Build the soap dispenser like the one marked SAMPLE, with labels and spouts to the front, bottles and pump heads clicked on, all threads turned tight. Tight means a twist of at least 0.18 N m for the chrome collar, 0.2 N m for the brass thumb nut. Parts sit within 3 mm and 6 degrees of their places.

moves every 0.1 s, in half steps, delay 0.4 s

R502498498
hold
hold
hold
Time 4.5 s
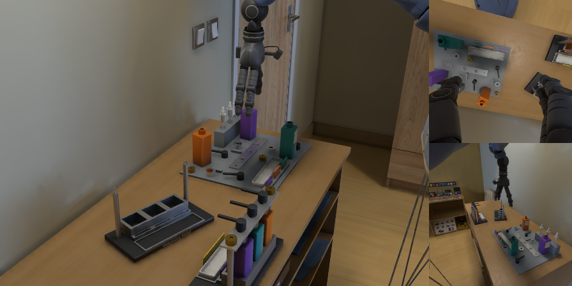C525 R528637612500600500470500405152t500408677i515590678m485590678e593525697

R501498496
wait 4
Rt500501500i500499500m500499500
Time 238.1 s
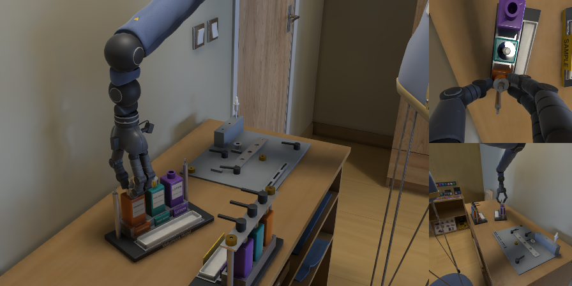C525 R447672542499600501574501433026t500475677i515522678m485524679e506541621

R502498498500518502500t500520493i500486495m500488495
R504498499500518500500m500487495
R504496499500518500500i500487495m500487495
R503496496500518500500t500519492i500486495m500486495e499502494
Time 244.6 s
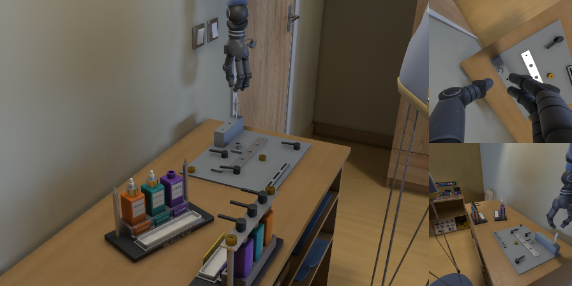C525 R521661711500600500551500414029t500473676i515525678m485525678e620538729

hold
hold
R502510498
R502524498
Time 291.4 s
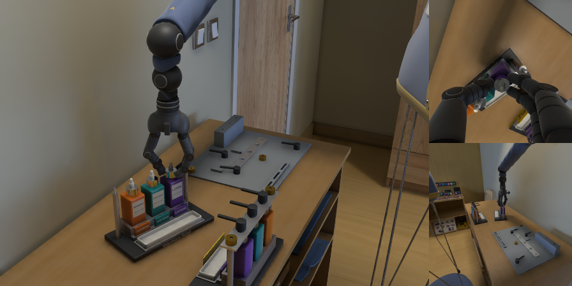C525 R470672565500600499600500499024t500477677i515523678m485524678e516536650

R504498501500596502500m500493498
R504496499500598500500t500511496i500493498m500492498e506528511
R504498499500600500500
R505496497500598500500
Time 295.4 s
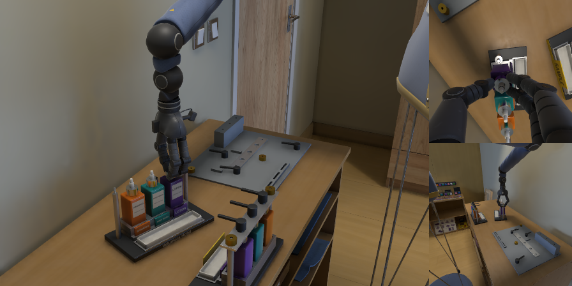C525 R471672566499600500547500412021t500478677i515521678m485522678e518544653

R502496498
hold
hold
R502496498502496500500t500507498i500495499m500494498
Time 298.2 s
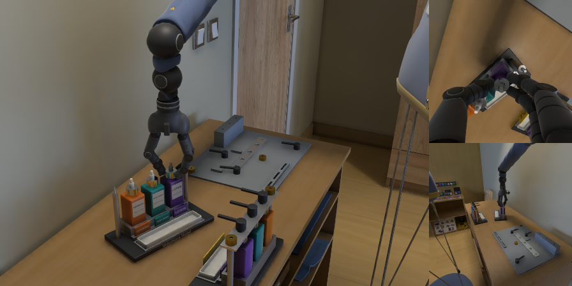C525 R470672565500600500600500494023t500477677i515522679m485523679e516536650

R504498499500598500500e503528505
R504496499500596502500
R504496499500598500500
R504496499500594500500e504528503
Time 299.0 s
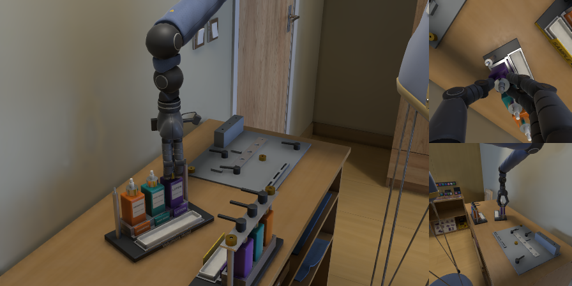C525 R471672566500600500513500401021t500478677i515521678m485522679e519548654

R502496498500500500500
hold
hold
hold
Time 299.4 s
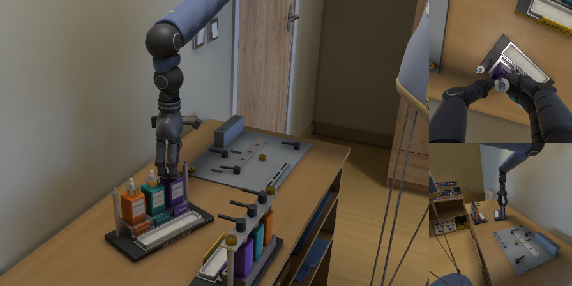C525 R471672566500600500482500402021t500478677i515521678m485522679e519551655

hold
R503498496502500500500t500509497i500494498m500492498e497492495
R503498496502498500500t500503499i500498499m500497499e495484493
R503498496502494500500t500499500i500501500m500501500e495482493
R503498496500484500500t500498500i500502500m500502500e495480493
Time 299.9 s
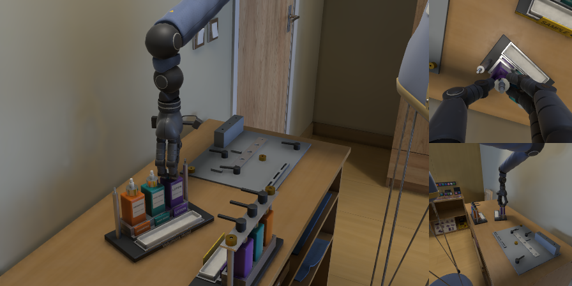C525 R471672565500600500483500402021t500478677i515521678m485522679e519551655

R502498498500454500500t500497500i500503500m500504500
R500498500500424500500t500497500i500504500m500504500
R500496498500410500500e495476493
R500494498500416500500
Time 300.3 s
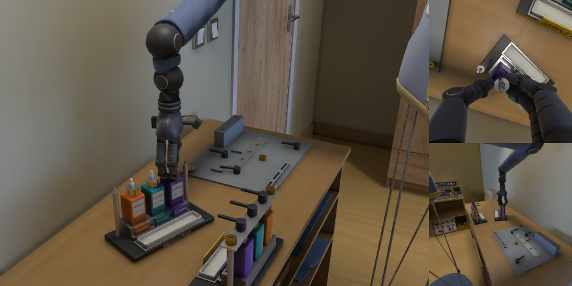C525 R471672565499600501485501401023t500477677i515521678m485522679e518548653

R502496498500448500500
Rm500499500
hold
hold
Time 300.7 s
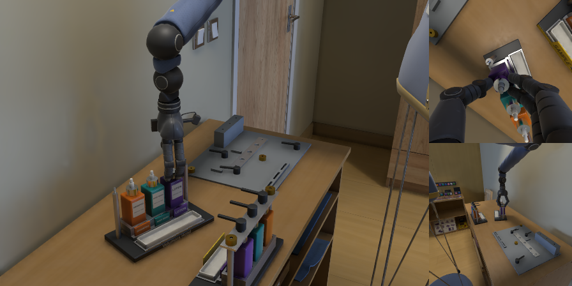C525 R471672565499600500535501406030t500473677i515525678m485526679e517542652

Rt500506500i500495500m500494500
Rm500493500
R502498498502506500500t500506500i500494500
R502498498502512500500t500501499i500494500m500498499
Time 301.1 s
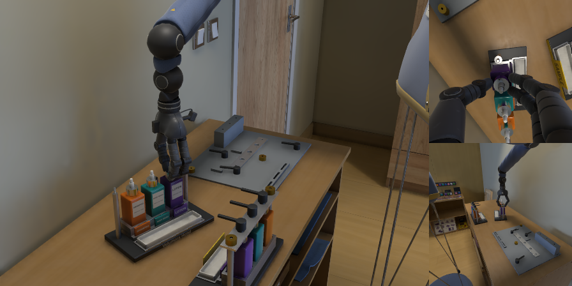C525 R471672565499600500555500417031t500473677i515526678m485526679e517541652

R502498498500514500500t500507497i500496498m500494497
R502498498500516500500t500516494i500490496m500487495
R502496498500518500500t500519493i500488495m500485495
R502496498500518500500t500519493m500484495
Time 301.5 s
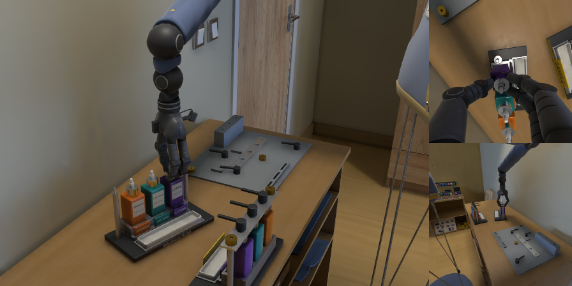C525 R471672565499600501552501415023t500476678i515522679m485522679e517541651

R502496498500518502500t500521492i500486495m500483494
R503496496500518502500t500522490i500484494m500481493
R503496496500514500500t500523489m500480492
R503496496500510500500t500523490i500484494
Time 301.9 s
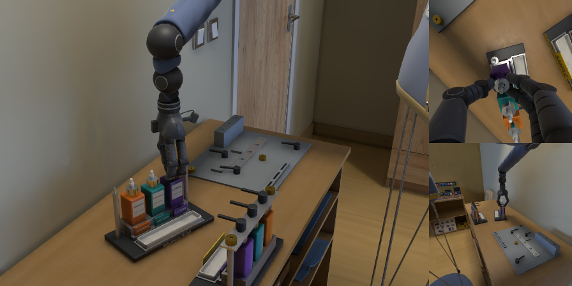C525 R471672565500600501542501409020t500478677i515520678m485521678e517542652

R503496496500508500500
R502496498500500500500
hold
hold
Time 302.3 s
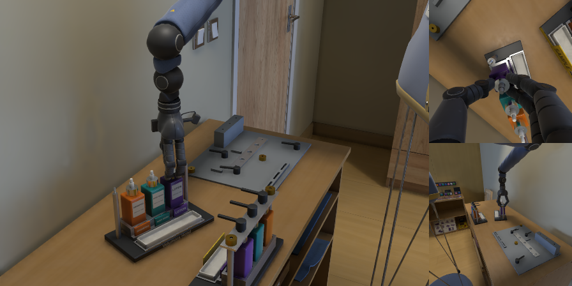C525 R471672565499600500532501405019t500479676i515520678m485521678e517543653

hold
hold
Rt500521491i500485494m500482493
Rt500510497i500493498m500492498
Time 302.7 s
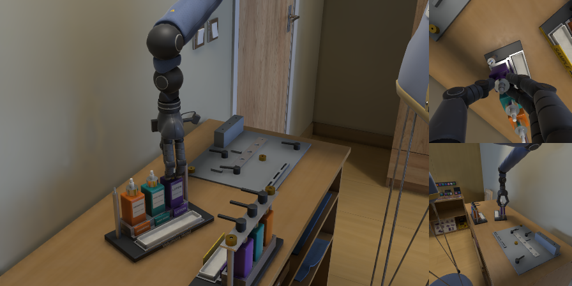C525 R471672566499600500531500405020t500479676i515520678m485521678e517544653

R503494496t500499500i500501500m500501500
R505490497t500498500i500502500m500502500
R504474499t500498500i500503500m500503500
R502454498t500498500i500503500m500503500
R502452498
R505462497i500502500
R502480498t500499499
R500492498m500500499
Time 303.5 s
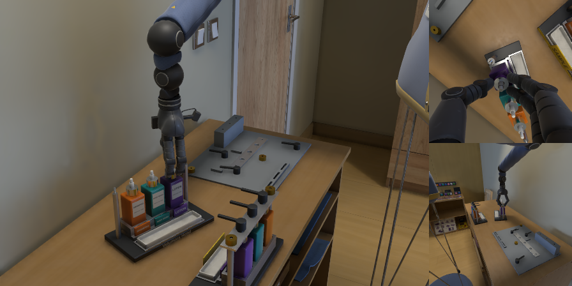C525 R471669565499600500531500405025t500476677i515522678m485524679e518542653

hold
hold
Ri500501500
Rt500490504i500510503m500509503
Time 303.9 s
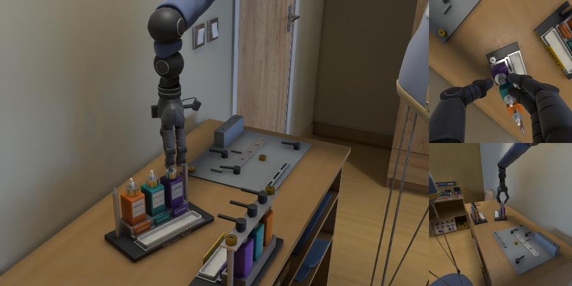C525 R471663565499600500531500405029t500474677i515525678m485526679e518539655

Rt500473507i500529506m500530506
Rt500448504i500551503m500545504
Rt500449498i500552497m500554497
Rt500462493i500536494
Rt500481494i500519495m500522495
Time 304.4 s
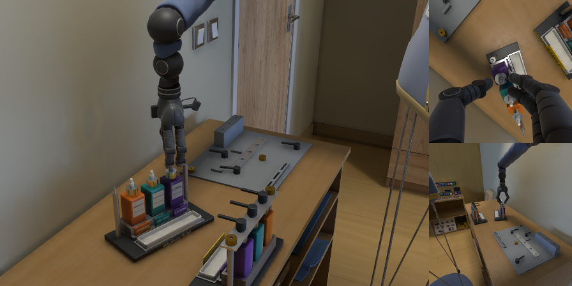C525 R471663565499600500531500405033t500472677i515527679m485527678e518538654

hold
hold
R507492505500498500500t500503500i500496500m500496500
R512486514t500512500i500488500m500488500
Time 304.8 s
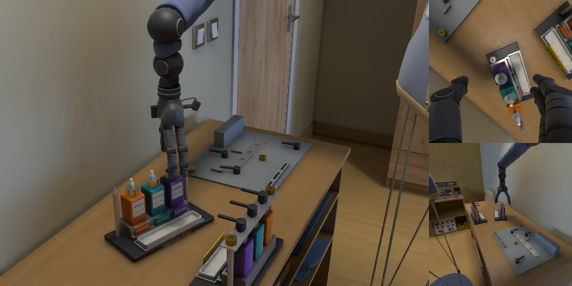C525 R471663565499600500531500405144t500416680i515582680m485583681e518538654

R520492527500494500500t500512500
R528502543500490500500t500510499i500490499m500490499e518496539
R533510551500490500500t500507499i500490499m500490499
R536514556500490500500t500506500i500489500m500489500
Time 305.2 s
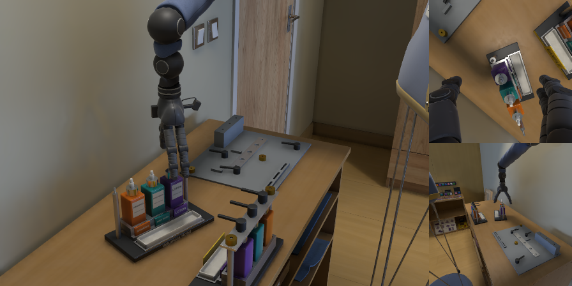C525 R472662566500600500531500405152t500409677i515589678m485589679e519538655

R538518554500488500500t500506500i500488500m500489500
R538518554500488500500t500507500i500488500m500488500
R536518556502488500500t500507500i500488500m500489500
R536516556502488500500t500508500i500488500m500488500e534504545
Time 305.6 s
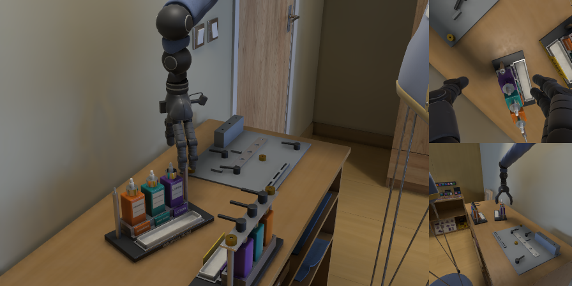C525 R477662575499600500537500407128t500423677i515574678m485574678e523537663

R536516556500488500500t500508500i500488500m500488500e539504548
R536516554500488500500t500509500i500488496m500488498e541508549
R538518556500488498500t500509500i500488490m500488492e542510547
R538518556500488498500t500510500i500487484m500488487e542508545
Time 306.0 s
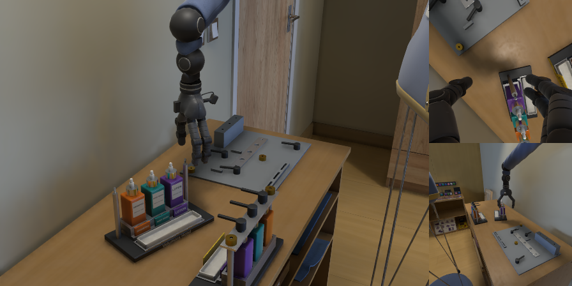C525 R485667587499600500546501411106t500431677i515559678m485560678e531539675

R536516556500488500500t500509500i500488486m500488485
R536516554500488500500t500511495i500496492m500491489
R536516554500490500500t500512489i500497497m500497494
R536516556502490500500t500512485i500498499m500498498
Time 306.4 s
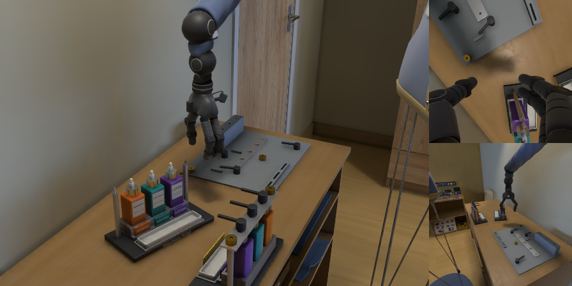C525 R493672600499600500554501416080t500442677i515543674m485545676e540540685

R538516556502488500500t500512487
R538518556500488500500t500508497i500497499m500496499e551502540
R536518556500488500500t500497504i500499500m500499500
R534516556500488500500t500498499
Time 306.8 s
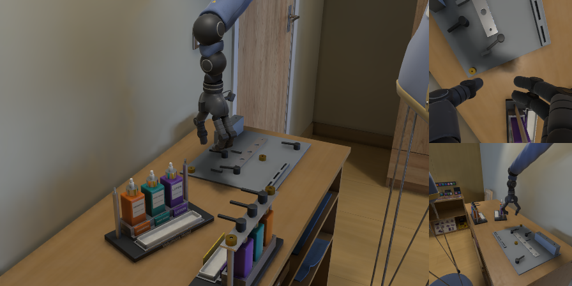C525 R500676613499600500561500421055t500456672i515533660m485532660e550541695

R536516556500488500500t500501495
R536516554500488500500t500504495
R538516556500488500500t500504498i500496499m500496499
R536516556500488500500t500501499i500501500m500500501
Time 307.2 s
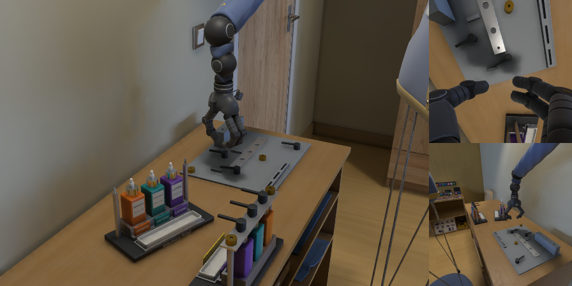C525 R508680626499600500568501427042t500466663i515530660m485530659e561542704

R536516554500488500500i500501500m500501500
R536516554502488502500e553500526
R536516556502490502500m500501500
R534516554500490500500
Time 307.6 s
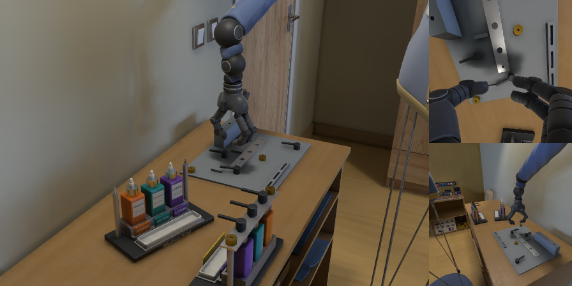C525 R516685639500600500575500434041t500467659i515530660m485530660e574543712

R536516556500488500500
R536518556500488500500
R536522554500488500500e556514518
R533526551502488500500e548516515
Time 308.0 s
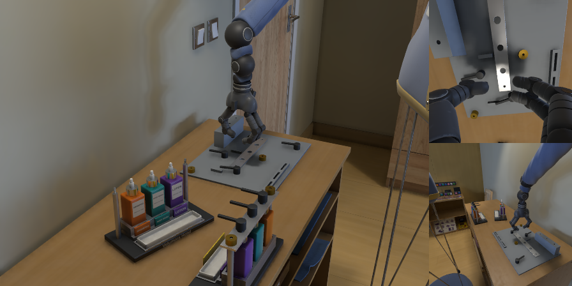C525 R523689652499600500581501441041t500467658i515531660m485531660e586544718

R527534538502490500500e525510508
R517536523500492500500
R508530511500494500500
R504522503
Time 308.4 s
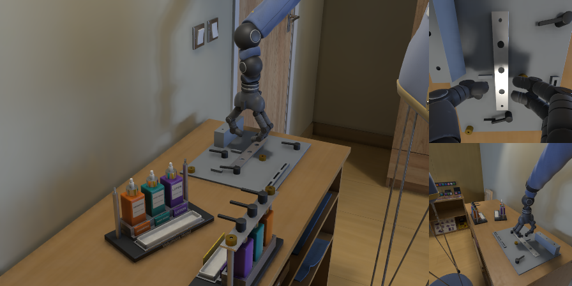C525 R531694665499600500586501448041t500467658i515531660m485531660e598545723

R502510498
hold
hold
hold
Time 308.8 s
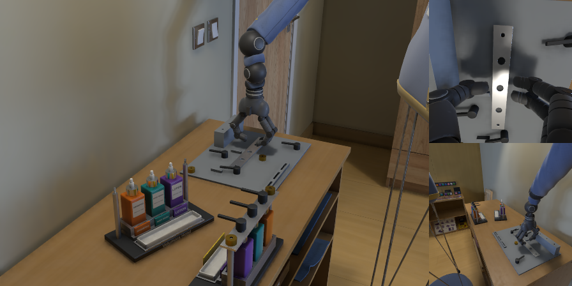C525 R535702671500600500589500454041t500467658i515531660m485531660e601547724

R500498498
hold
hold
hold
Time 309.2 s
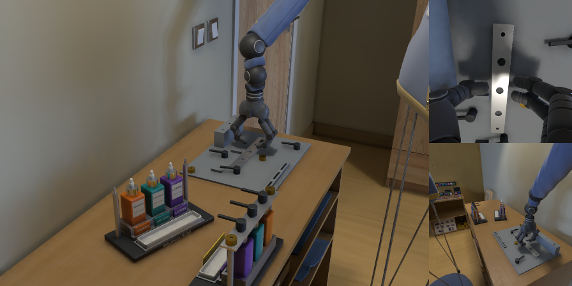C525 R535704671500600500589501454041t500467658i515531660m485531660e601548724

hold
hold
hold
R502508498
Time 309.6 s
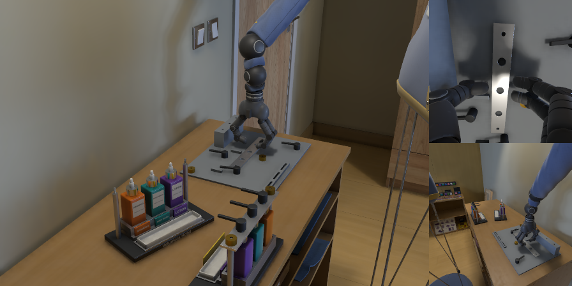C525 R535704671500600500589501454041t500467658i515531660m485531660e600548723

R502518498500498500500
R502520498
R502514498
R502506498
R502500498
hold
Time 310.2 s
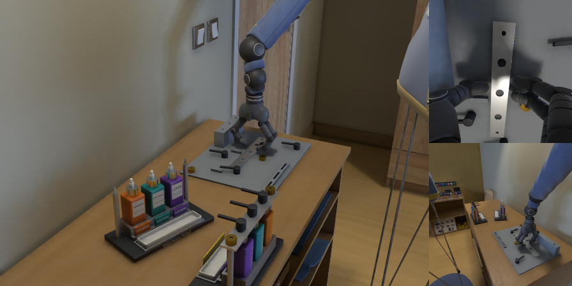C525 R535707671500600500589500455041t500467658i515531660m485531660e599549723

hold
Rt500506500i500495500m500495500
hold
Rm500495500
Rt500503500i500495500m500495500
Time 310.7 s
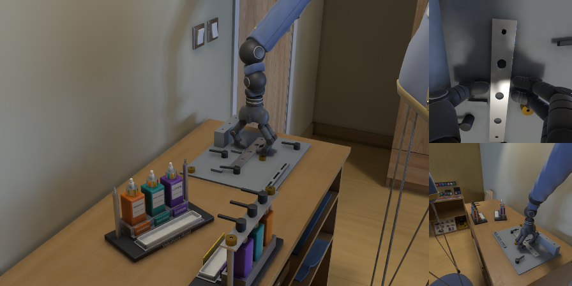C525 R535709671500600500589500455041t500467658i515531660m485531660e598550723

Rt500497500i500495500m500495500
Rt500498500i500500501m500499500
Rt500502499i500499499m500498499
Rt500508498i500495498m500495498
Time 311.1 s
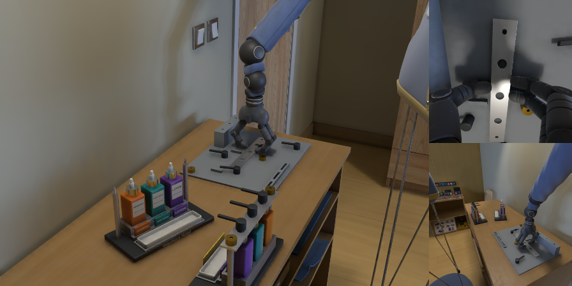C525 R535709671500600500589500455031t500473658i515526660m485526660e598550723

Rt500511496i500492497m500492497
Rt500510496
Rt500510496
hold
Rm500491496
hold
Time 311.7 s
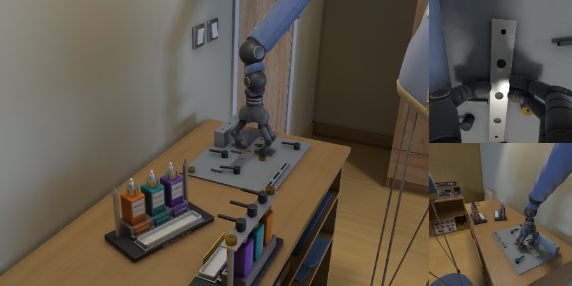C525 R535709671500600500589501455030t500472659i515524660m485524660e598550723

hold
R502474498
R501448496500502502500
R497420491500504502500
R494400485500506500500
R486394472500506498500
R478398460500506498500e492478499
R468408447500506500500
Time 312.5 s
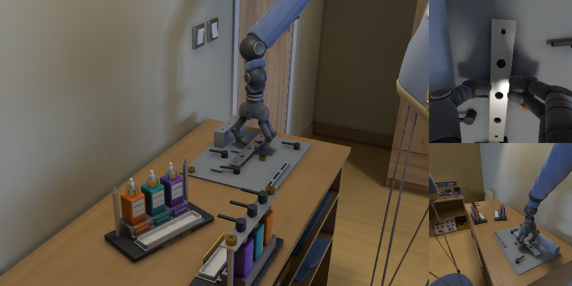C525 R535704671499600500589501455030t500472659i515524660m485524660e601548724

R461418436500506500500
R458432427500506498500
R454442418500506498500
R450454414500506500500e412482467
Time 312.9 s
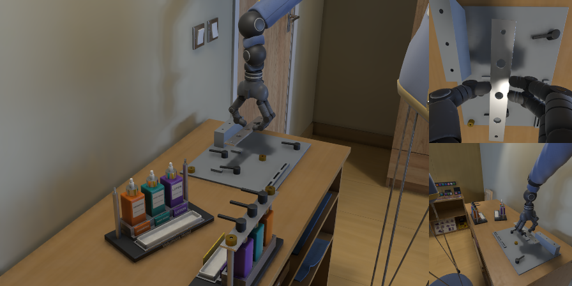C525 R532682666499600500587501451030t500472659i515524660m485524660e606543725

R448464413500506500500
R447472409500506500500
R445480407498506500500
R447488409498506500500
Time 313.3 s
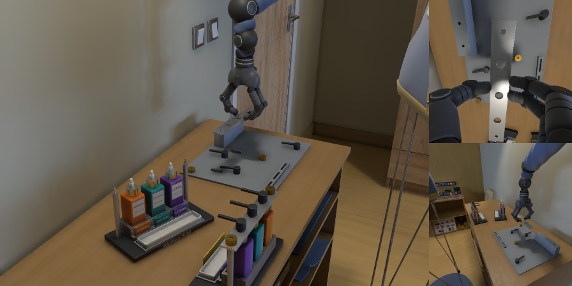C525 R522667650499600500584501446030t500472659i515524660m485524660e593540721

R445492409500506500500e412496442
R447494409500506502500e414496437
R445494407500506502500e418500437
R447496407500506502500e421506434
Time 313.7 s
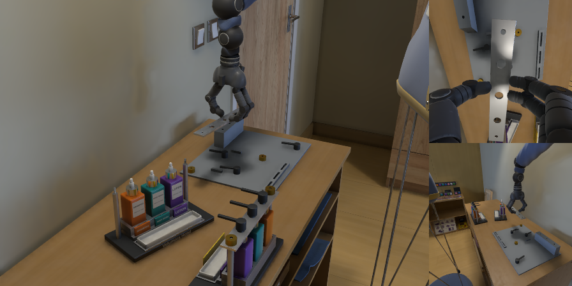C525 R510662631499600500582501442030t500472659i515524660m485524660e571538711

R445496407500506500500e424506430
R445496409498506500500e430504429
R445494409498506502500
R447494409500508502500
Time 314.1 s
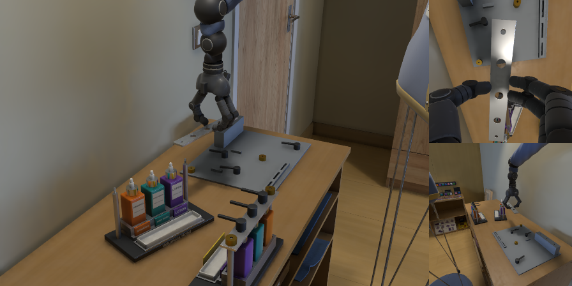C525 R497661611499600500579501438030t500472659i515524660m485524660e551537696

R447498407500508502500
R445496407500506502500
R447496409500506502500e446506415
R447500409500506502500e452508414
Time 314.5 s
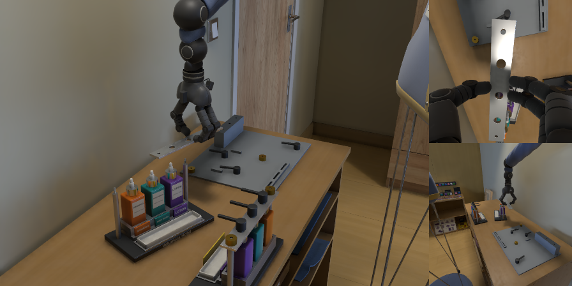C525 R484661591499600500576500435030t500472659i515524660m485524660e534537679

R450504416500504502500e460510419
R468516443500504502500
R486526472
R495516491
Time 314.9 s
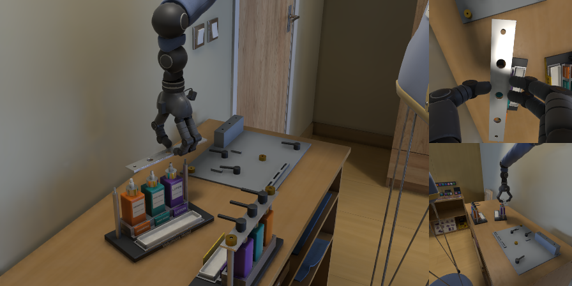C525 R472661570499600500572500430030t500472659i515524660m485524660e521539659

R500504498
Rt500511494m500492497
R504496499500502502500
R502496498
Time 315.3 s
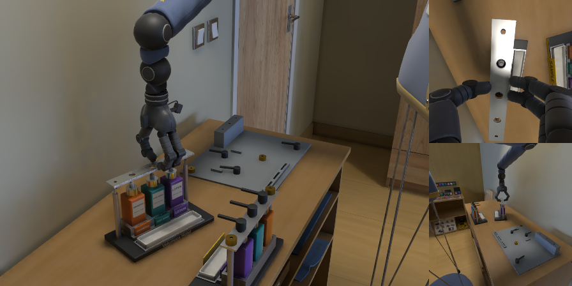C525 R464665557499600500570501428030t500472659i515524660m485524660e514542646

hold
hold
hold
hold
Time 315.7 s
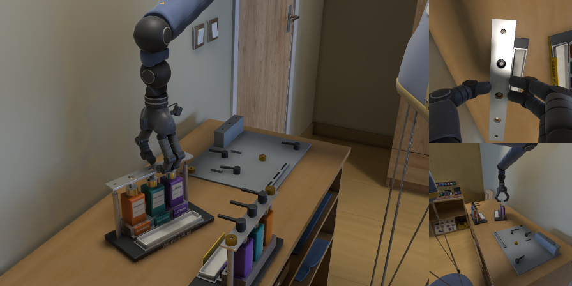C525 R463666557498600500569501428030t500472659i515524660m485524661e514543646

R504496499
hold
hold
hold
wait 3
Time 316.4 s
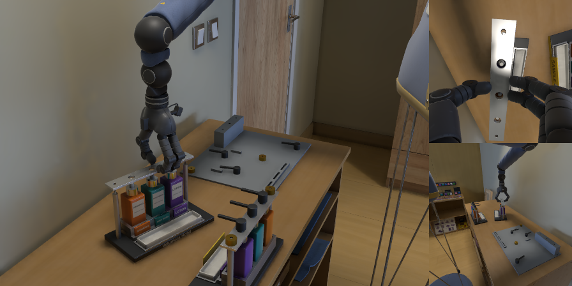C525 R464666557498600500569501428030t500472659i515524660m485524661e514543646

hold
R503498496
R503500496
R502504498
R500506498
R502506498
R502506498500500500500
R502506498
R502506498
